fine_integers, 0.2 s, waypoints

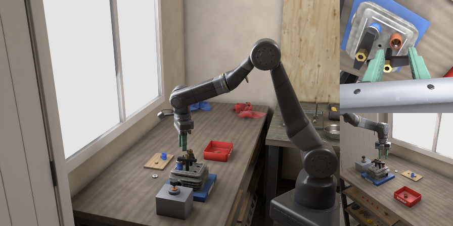R 495 303 177, 1 0 -100, 93 -38 1, 37. Base. Camera -633 1105 785, 79 -52 -31, -56 -83 -4
49466,30290,17742,26021,17500,81,3696,0,0,0

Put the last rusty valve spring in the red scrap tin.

49371,30271,15253,26029,17498,36,3696,7,5,0
